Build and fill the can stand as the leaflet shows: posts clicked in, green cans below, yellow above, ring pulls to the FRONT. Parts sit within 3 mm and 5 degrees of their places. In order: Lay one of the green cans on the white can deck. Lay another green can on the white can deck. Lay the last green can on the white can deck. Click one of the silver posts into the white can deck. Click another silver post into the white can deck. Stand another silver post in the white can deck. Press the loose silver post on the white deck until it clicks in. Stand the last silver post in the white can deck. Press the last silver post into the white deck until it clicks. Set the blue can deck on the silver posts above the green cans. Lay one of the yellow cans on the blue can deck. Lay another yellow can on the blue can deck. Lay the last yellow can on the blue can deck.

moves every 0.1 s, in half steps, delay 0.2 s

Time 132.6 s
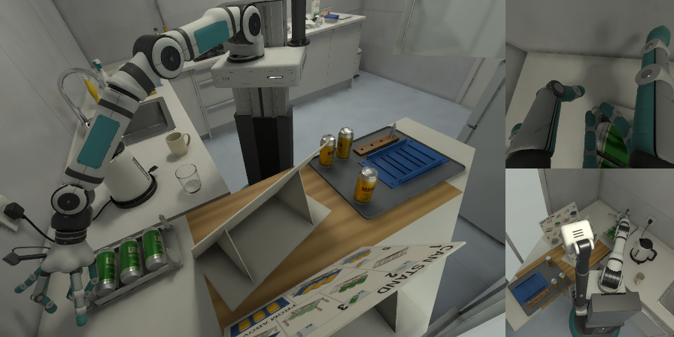C542 R368631297477574437525567570036t500473647i610464632m515522646r486521647l387463629e433534409

Rm501504499r499504499
Rr499503499
Rt500498500m503504500r497503500
Rt500498500m503502501r496502501
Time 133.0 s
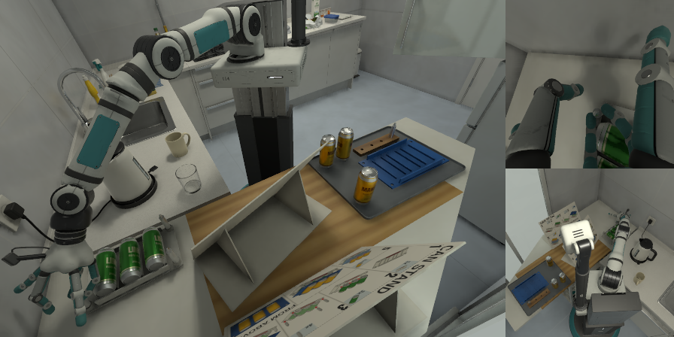C542 R368631296477574437525567570044t500469647i610464632m516525646r485525645l387463629e433535409

Rm503501501r497500501
Rm502499501
Rr499499501
hold
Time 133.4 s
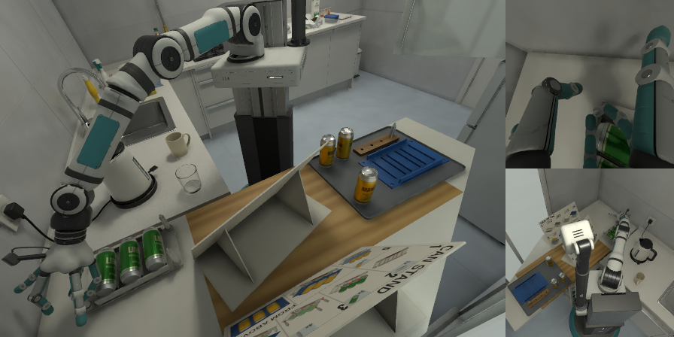C542 R368631296477574437525567570050t500467647i610464632m519528646r481527646l387463629e433535409

hold
hold
hold
hold
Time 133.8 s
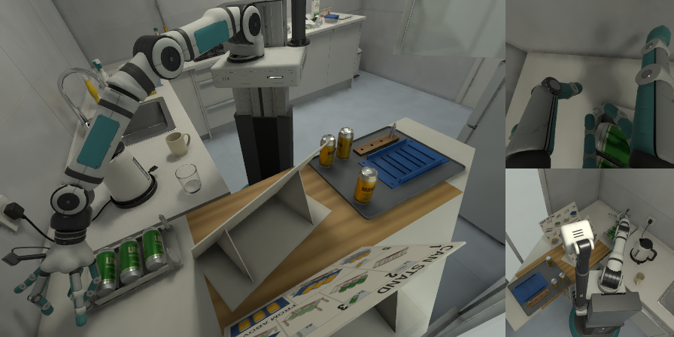C542 R368631296477574437525567570050t500467647i610464632m519527647r481527647l387463629e433535409

hold
hold
hold
hold
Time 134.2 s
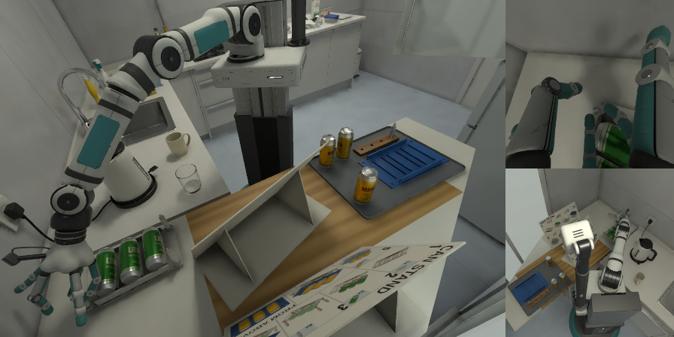C542 R368631296477574437525567570049t500467647i610464632m519527647r481527647l387463629e433535409

hold
hold
hold
R502476503
R503454505502500499500
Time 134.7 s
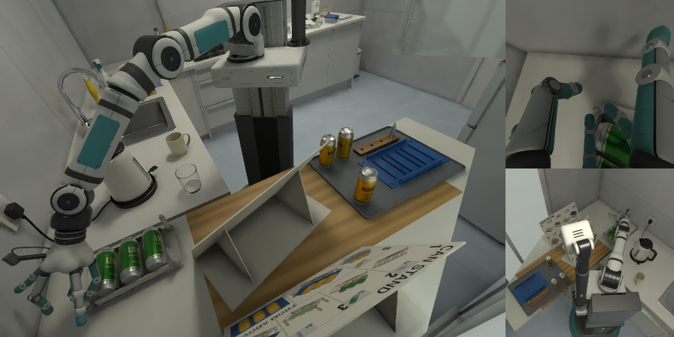C542 R368631296477574437525567570049t500467647i610464632m519527647r481527647l387463629e433535409

R506442510507500496500
R509450520511500496500
R507462519511502496500
R505478516510502497500
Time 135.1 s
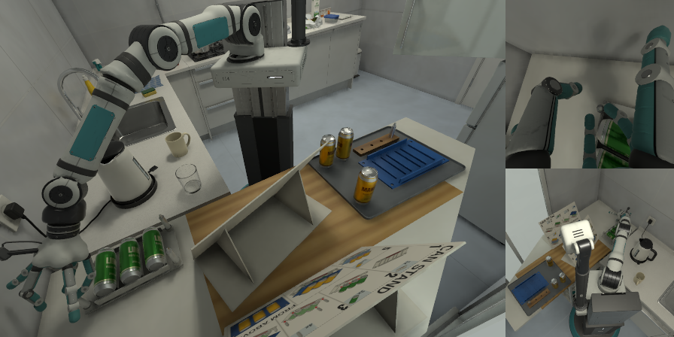C542 R368623298479577439526564572049t500467647i610464632m519527647r481526647l387463629e434524410

R502490508
hold
hold
R502498503
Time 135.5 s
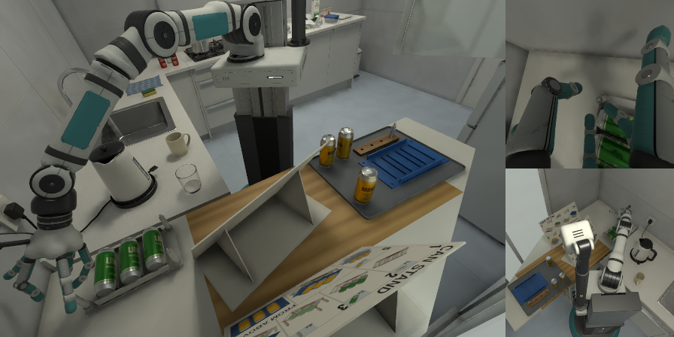C542 R369619300479580444528560575049t500467647i610464632m519527647r481526647l387463629e434522410

hold
Rl500500501
Rt500509500i493503506m499499502r501499502l510504509
Rt500527499i469512519m500500506r502500506l538516524
Rt500546491i442522524m496495507r505497507l565527527
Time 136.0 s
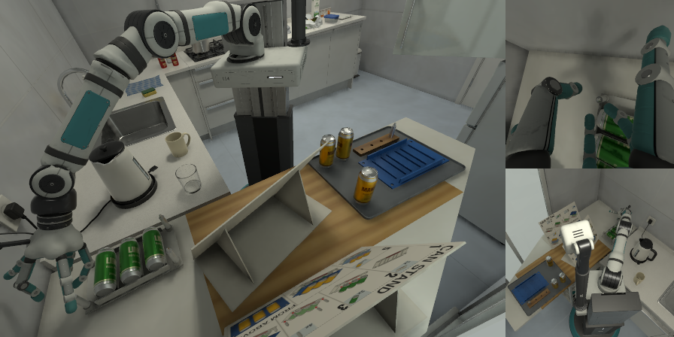C542 R369619300479580444528560575049t500467647i610464632m519527647r481527647l387463629e434521410

Rt500546485i432526517m495494506r504499507l569529518
Ri450519507r506495503l546519506
Ri471511499r504496500l519508500
Rt500506496i493503499m497497500r503497500l506502499
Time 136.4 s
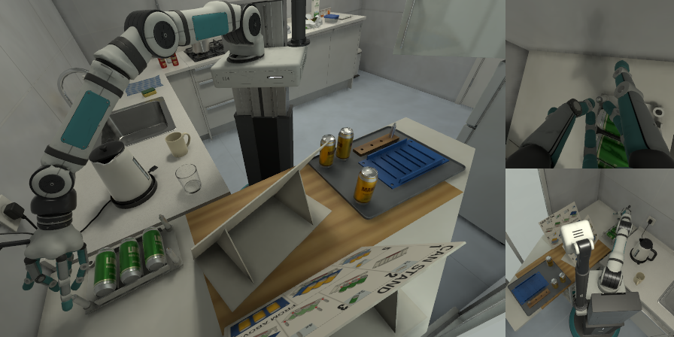C542 R369619300479580444528560575036t500518636i540491658m516523655r484527656l461494658e434522410

Rt500499501i494501497m497496496r502497497l512503496
Rt500491507i494500487m494492484r502495486l511500486
Rt500486510i495498467m499497467r500496466l510498466
Rt500483511i502496457m505505460r497500458l497493459
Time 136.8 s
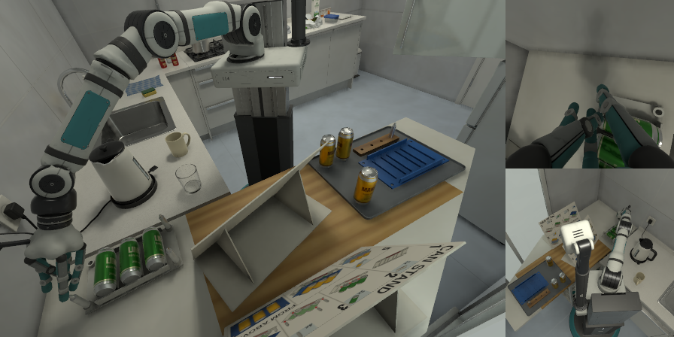C542 R369619300479580444528560575030t500522633i526496656m512518653r488521654l475498655e434521410

Ri508495466m505509468r496505468l491494468
Rt500486508r498506481
Rt500496502i504498494l495498496
Rt500498500i502499498m501502498r499502497l497499497
